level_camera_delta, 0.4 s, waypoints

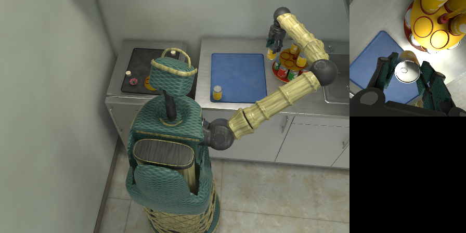R 485 1381 1375, -1 100 0, 43 0 -90, 51. Base. Camera 1602, -6 83 55, 100 8 0

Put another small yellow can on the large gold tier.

R585485525500524498490 B500500500
